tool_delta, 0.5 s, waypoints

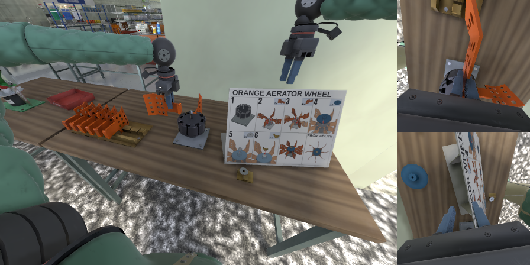R 324 177 496, 0 99 -15, -3 -15 -99, 40. L -126 308 530, -1 100 -1, 29 1 96, 7. Base. Camera 476, 0 66 75, 100 0 0

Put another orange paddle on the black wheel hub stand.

R500500500500500500500 L498502514500500498493 B500500500
